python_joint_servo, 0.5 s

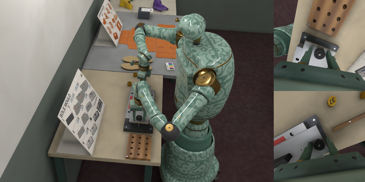R joints 93 45 -99 135 109 -101 148, 340 -155 88, 0 0 -100, -43 -90 0, 46. L joints 66 40 -65 122 118 -133 -151, 407 163 89, 0 1 -100, 100 -4 0, 46. Torso joints 286. Base. Camera 623 1417 1262, -12 -78 -61, -99 13 4
right.servo_j([1.632, 0.780, -1.735, 2.357, 1.895, -1.756, 2.579])
right.gripper.move(0.046)
left.servo_j([1.151, 0.702, -1.128, 2.126, 2.058, -2.313, -2.629])
left.gripper.move(0.046)
torso.move(0.286)
base.move(0.000, 0.000, 0.000)

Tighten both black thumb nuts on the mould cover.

right.servo_j([1.668, 0.783, -1.727, 2.367, 1.939, -1.765, 2.590])
left.servo_j([1.197, 0.706, -1.139, 2.133, 2.105, -2.322, -2.611])
